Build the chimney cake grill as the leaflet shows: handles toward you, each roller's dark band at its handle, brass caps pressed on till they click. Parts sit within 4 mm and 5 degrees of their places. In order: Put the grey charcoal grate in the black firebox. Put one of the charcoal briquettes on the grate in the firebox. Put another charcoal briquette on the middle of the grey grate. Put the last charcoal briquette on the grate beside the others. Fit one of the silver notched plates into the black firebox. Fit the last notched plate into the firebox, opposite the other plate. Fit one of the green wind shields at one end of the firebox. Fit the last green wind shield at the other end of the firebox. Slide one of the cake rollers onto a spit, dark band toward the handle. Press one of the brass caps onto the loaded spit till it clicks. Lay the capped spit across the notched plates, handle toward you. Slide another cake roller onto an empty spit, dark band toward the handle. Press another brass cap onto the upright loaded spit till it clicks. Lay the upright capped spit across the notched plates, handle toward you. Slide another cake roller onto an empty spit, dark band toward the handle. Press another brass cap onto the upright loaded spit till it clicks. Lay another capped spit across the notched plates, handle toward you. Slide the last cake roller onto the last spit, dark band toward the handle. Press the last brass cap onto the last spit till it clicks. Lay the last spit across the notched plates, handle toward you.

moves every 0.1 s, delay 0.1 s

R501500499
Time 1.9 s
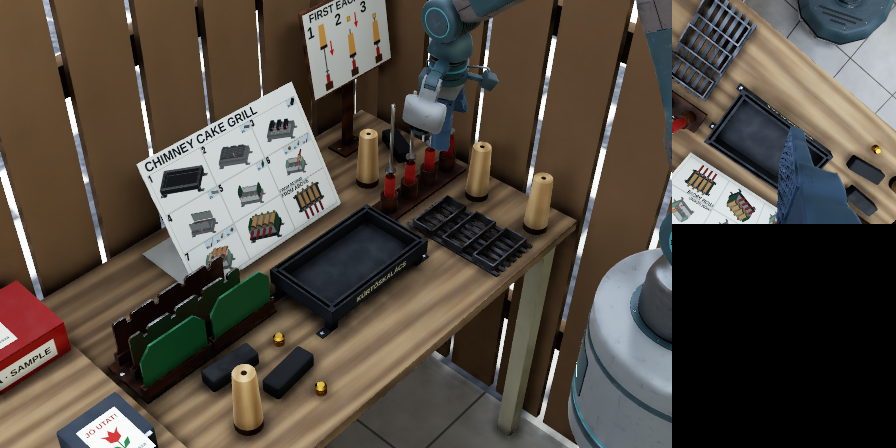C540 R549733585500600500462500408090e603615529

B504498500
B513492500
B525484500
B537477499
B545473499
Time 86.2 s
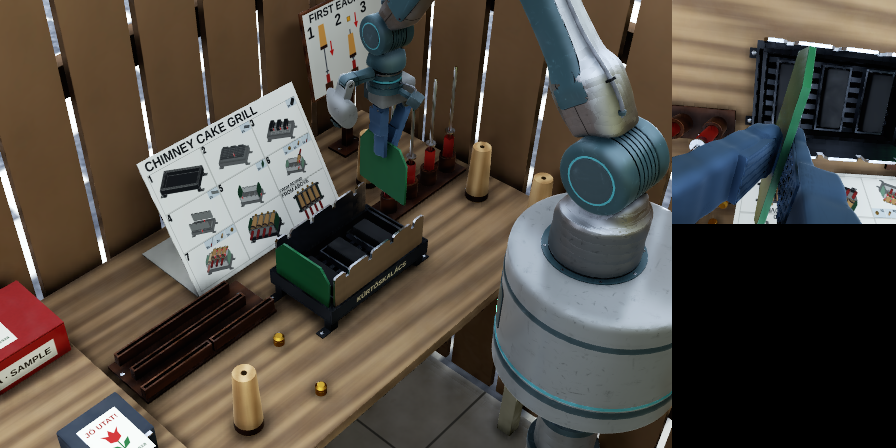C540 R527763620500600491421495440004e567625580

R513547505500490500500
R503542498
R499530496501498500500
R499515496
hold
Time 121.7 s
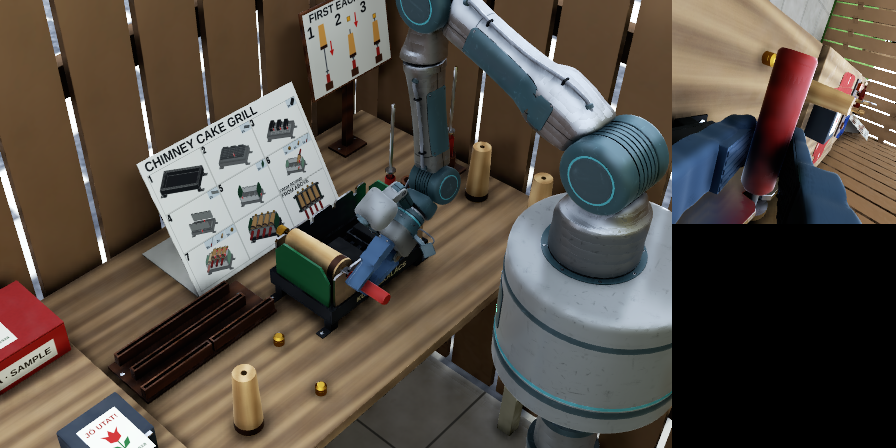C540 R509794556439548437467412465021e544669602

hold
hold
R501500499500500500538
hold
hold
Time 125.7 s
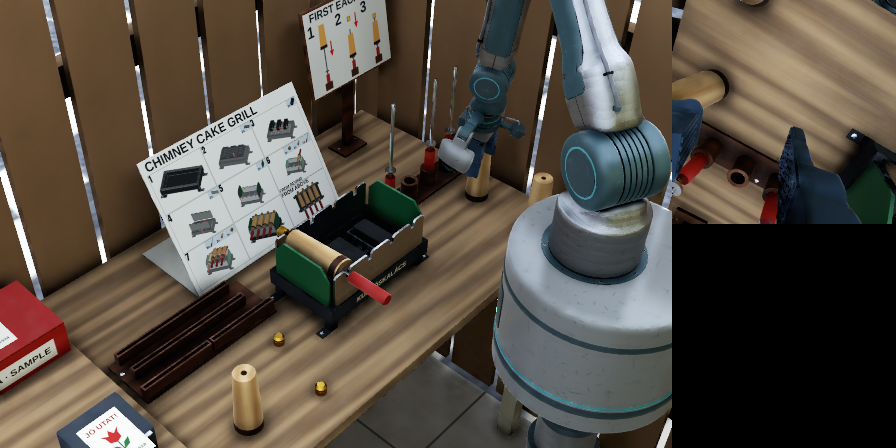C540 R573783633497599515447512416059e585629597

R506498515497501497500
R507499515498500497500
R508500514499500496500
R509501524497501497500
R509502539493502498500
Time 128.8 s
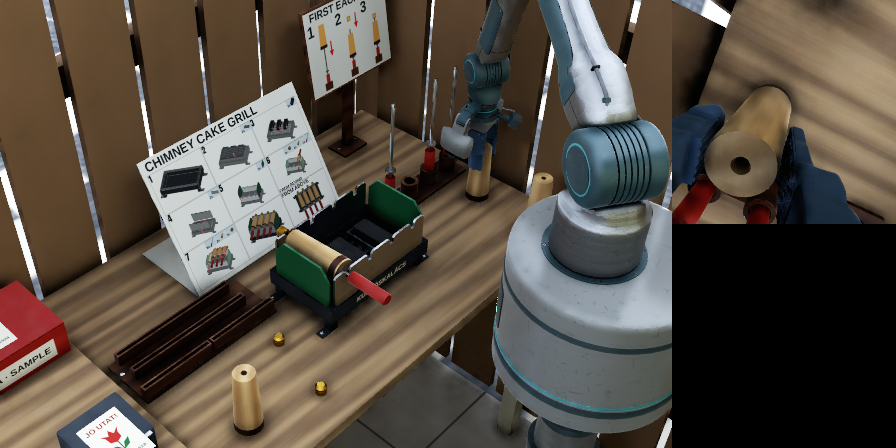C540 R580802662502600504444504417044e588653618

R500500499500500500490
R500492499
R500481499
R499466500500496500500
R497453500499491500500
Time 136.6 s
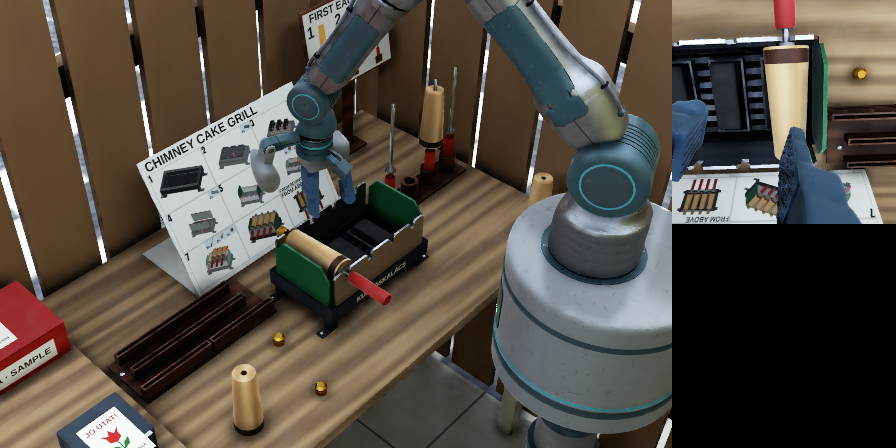C540 R491770580500600501409500458056e546630559

R470522458499519501500
R472526460499519501500
R474533464499519501500
R478539469499518501500
R483546477499515501500
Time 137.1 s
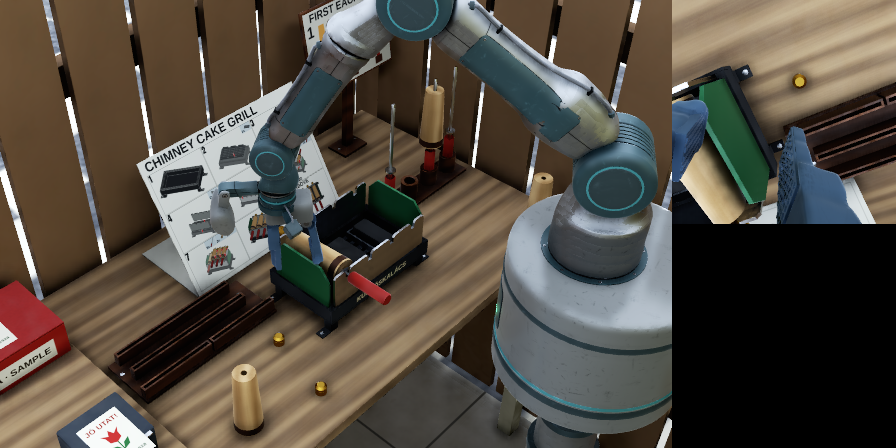C540 R475785559500600501400500492056e531641549

R488551483499512501500
R492554490500507501500
R496552495500503501500
R499542498
R500529500
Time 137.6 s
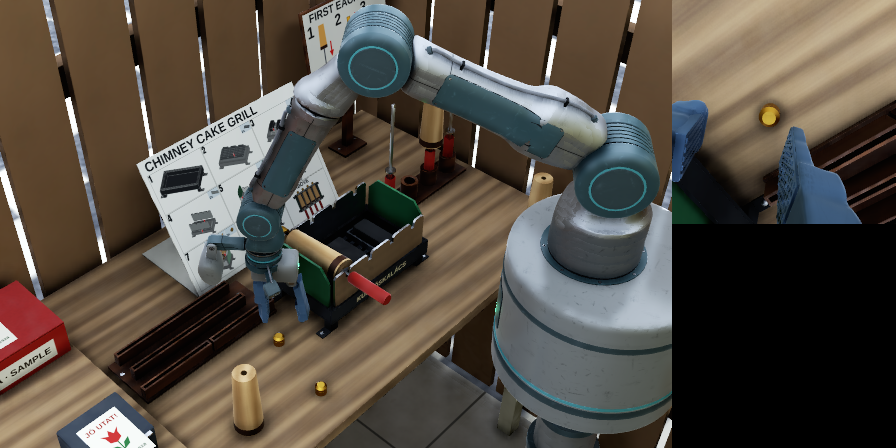C540 R470811552500600501400500507056e517662545

R500514501
R501504501
hold
hold
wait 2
R501500501
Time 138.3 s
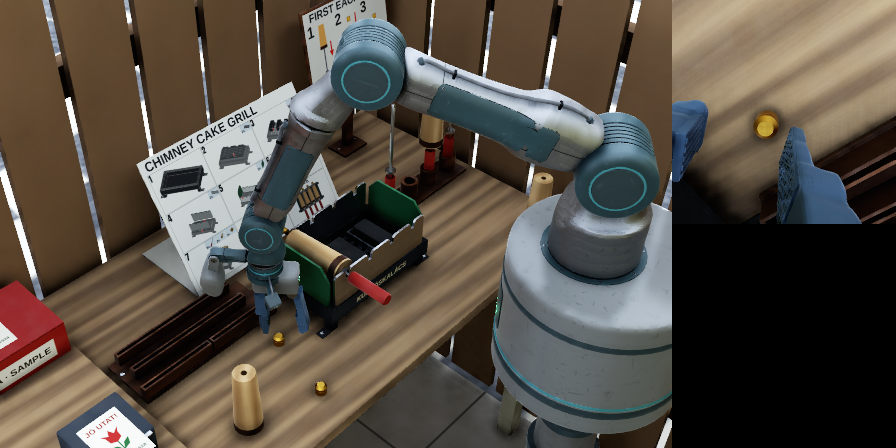C540 R470816553499600500400499507056e515668546

hold
hold
hold
R501509500500500500482
R501518500
R501522500
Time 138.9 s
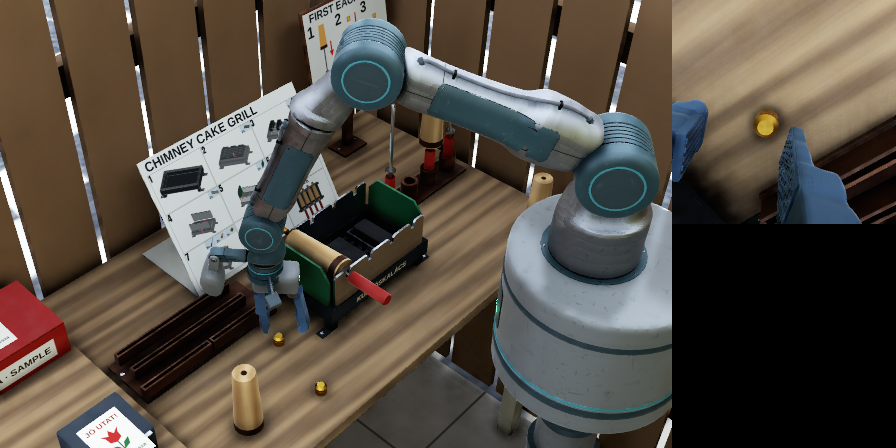C540 R470817553499600500400499507056e514669546

R501519500500501500500
R503514500
R505509500500500500500
hold
hold
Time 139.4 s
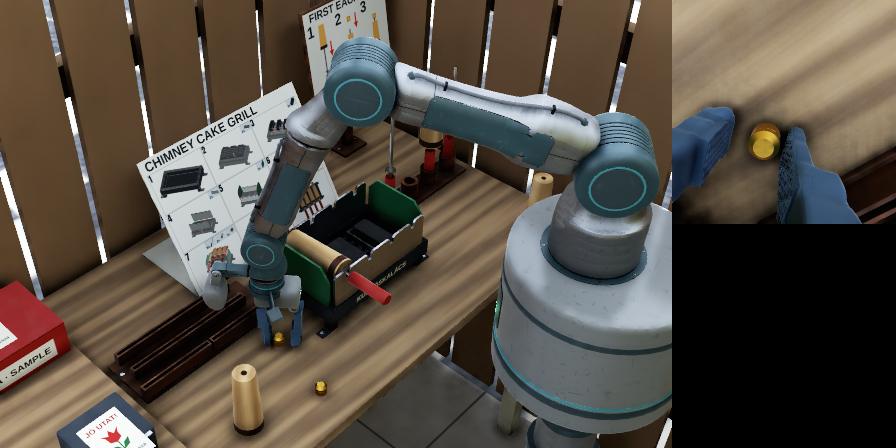C540 R471826553500600500400500508038e512676546

R501500500
hold
R501501500500500500462
hold
hold
hold
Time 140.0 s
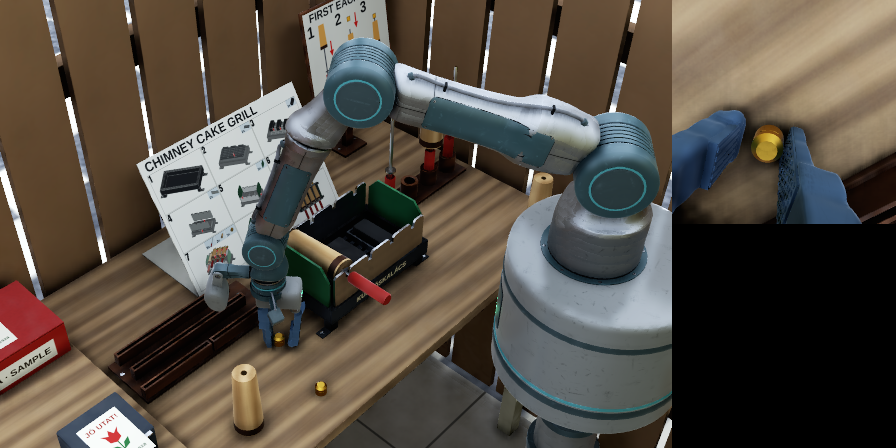C540 R471826553500600500400500507021e512677546

R501498500
R501488500
R501476500
R502462502
R503451506
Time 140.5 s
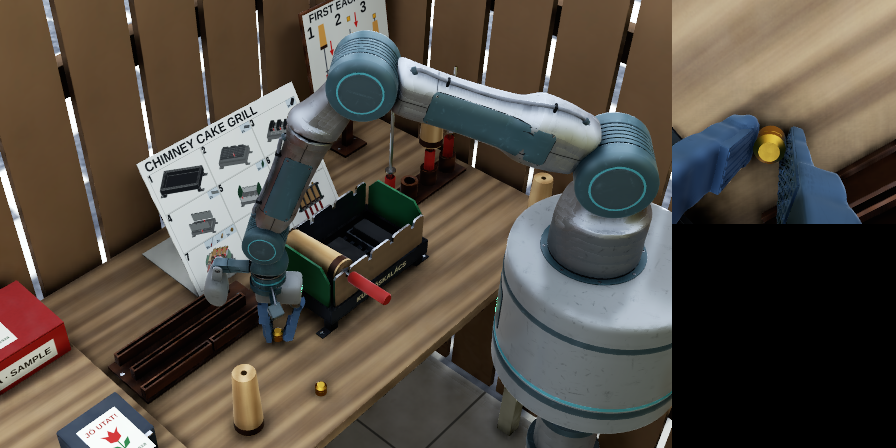C540 R471819553500600500400500507020e515668546

R505446511
R506447516
R509451523500497499500
R512455529500494499500
R516461535500492500500
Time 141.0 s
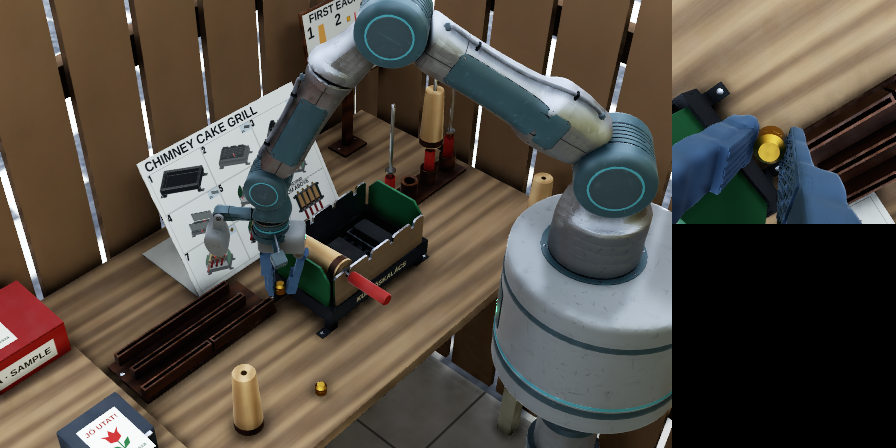C540 R473794560500600500400500506020e524650549

R519466540500490500500
R523472543500488499500
R524476544500488499500
R527479545501488500500
R528480545501488500500
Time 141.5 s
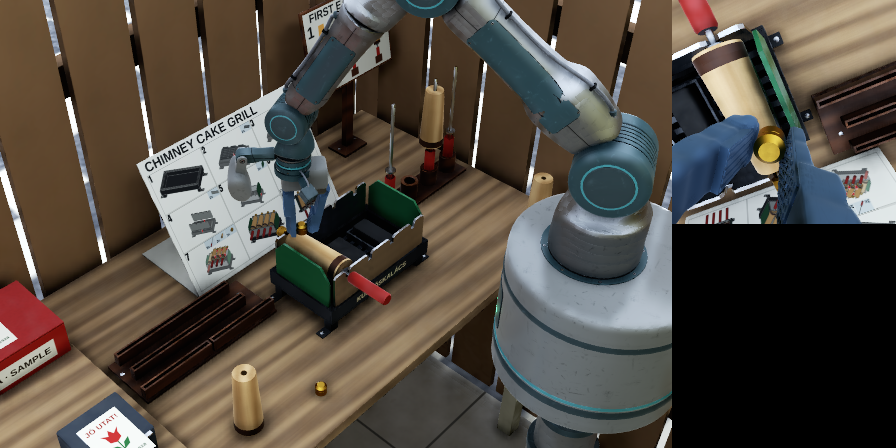C540 R484777581500600500401500486020e538637560

R530481543501488500500
R531482543500488499500
R533482542500488499500
R533483542501488500500
R534483541501488500500
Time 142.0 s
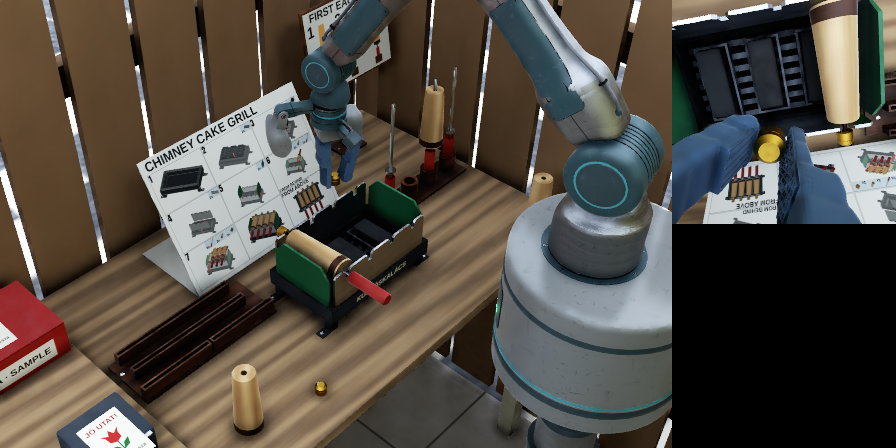C540 R500766604500600499407499464020e552629570

R534483541501488499500
R534484542501489499500
R534485542501489499500
R534485541500488499500
R534485541500488500500
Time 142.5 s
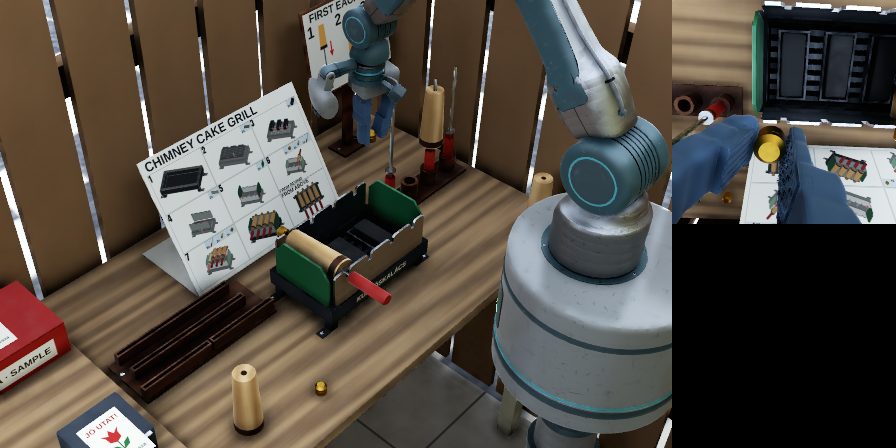C540 R519757626500600500416500445020e565625578

R534486542501488500500
R533487543501488499500
R532488543501488499500
R532489544500488499500
R532489545500489500500
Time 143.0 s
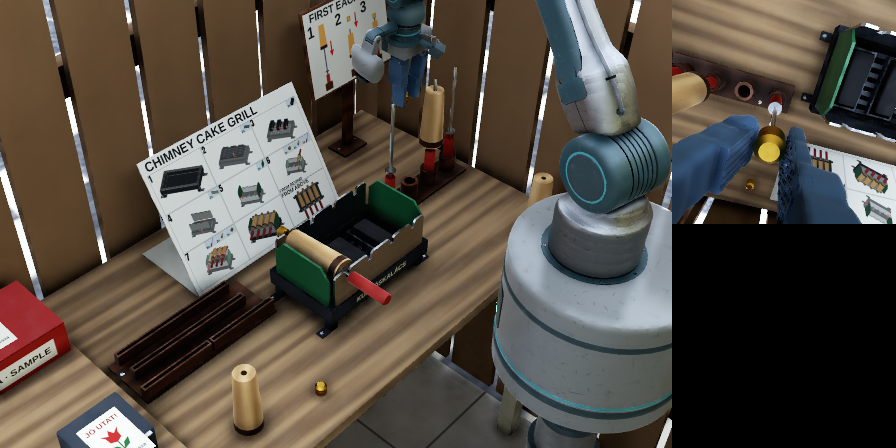C540 R538749651500600500433500426020e577626589

R531491545501491500500
R528492542501494500500
R525494537501497499500
R517499526
R509503513
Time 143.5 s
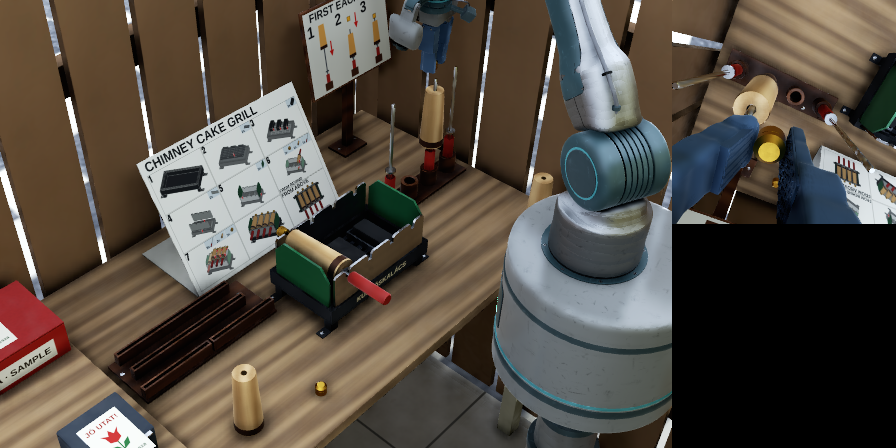C540 R552745672500600499442499418020e583631597

R503503504
R501501500
hold
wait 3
R500500497
hold
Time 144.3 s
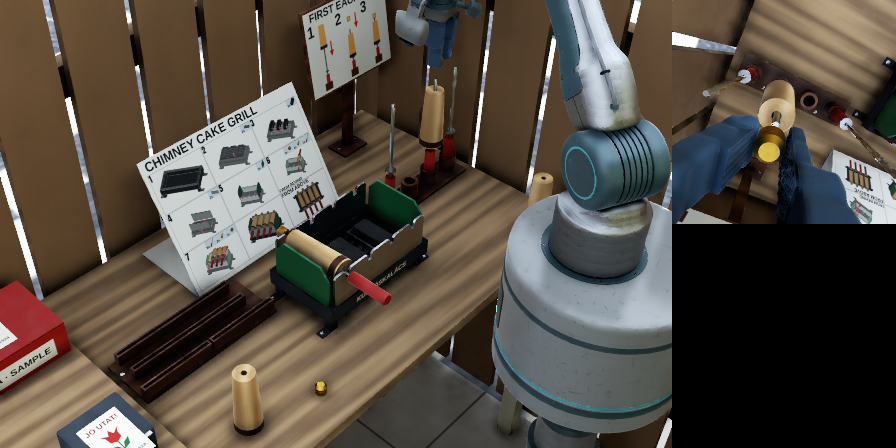C540 R555745676500600500442500419020e583632600

hold
hold
R501510498
R501519498
R501521498
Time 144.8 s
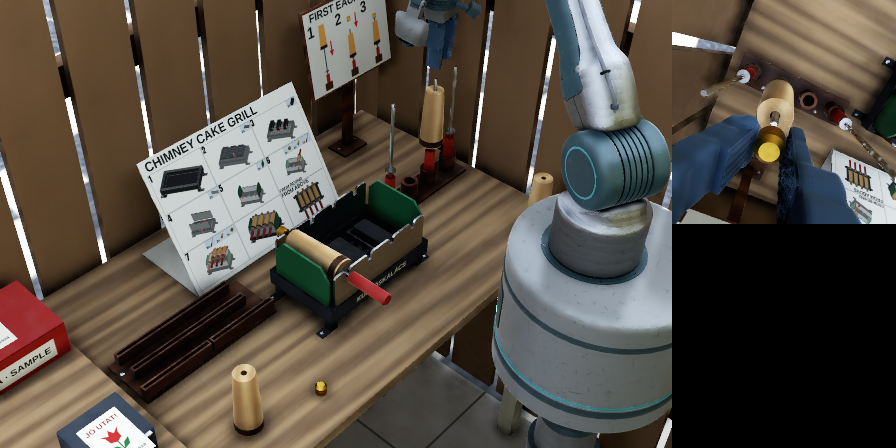C540 R555747676500600500442500419020e583633600

R501517498
R501514498500500500500
R500511499
R500511499
R501515498
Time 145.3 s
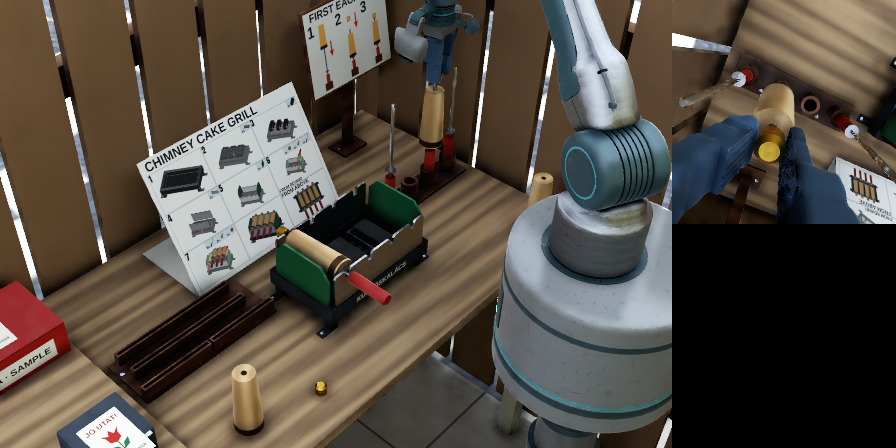C540 R555755676500600500442500419020e582636603

R501518498
R501516497
hold
hold
R501507498
